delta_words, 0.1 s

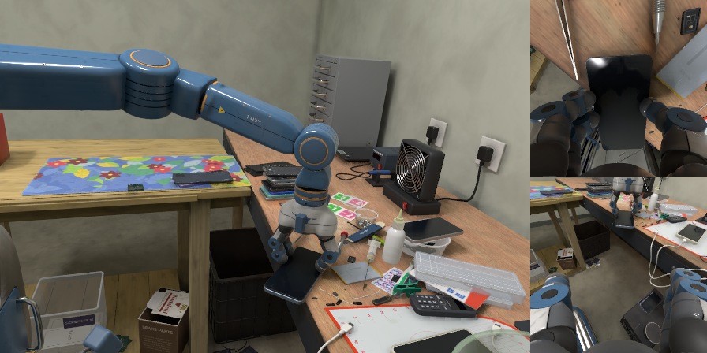R -87 350 277, 41 42 81, 90 -3 -44, 115, tips 0 -72 116, 15 70 117, -15 70 117. L 101 386 613, 0 100 0, 89 0 -46, 51, tips 0 37 116, 15 -36 117, -16 -36 118. Camera 417, 2 35 94, 100 -7 0

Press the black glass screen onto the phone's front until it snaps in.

L down 2 close 15t500490497i500508498m500508498
